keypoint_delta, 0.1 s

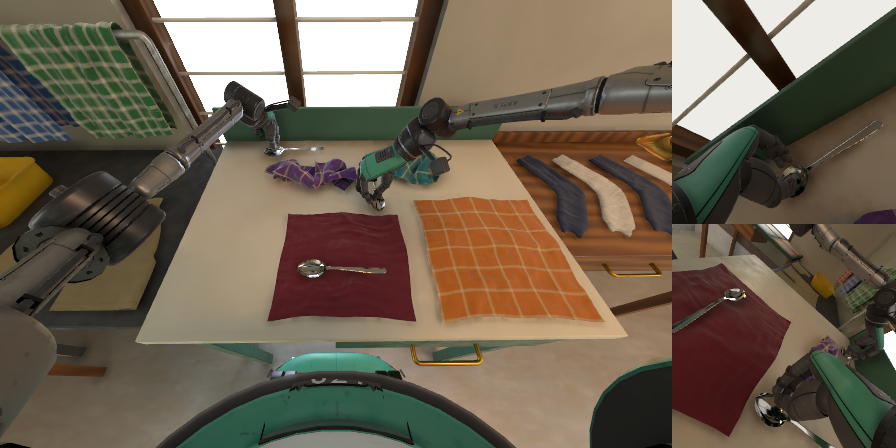R 89 419 384, 1 100 1, -100 1 -1, 0, tips 15 42 124, 24 51 125, 6 50 125, -10 41 61, -22 40 55. L -192 421 607, 0 100 7, 13 7 -99, 21, tips 15 -29 124, 23 -64 126, 6 -65 125, -10 -40 66, -21 -39 60. Base. Head 0 48. Camera 1302, 0 81 58, 100 0 0

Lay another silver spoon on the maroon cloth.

R500500500t500504499i500498500m500498499r500500500l500500500 L500507500t500500500i500500500m500500500r500500500l500500500 B500500500
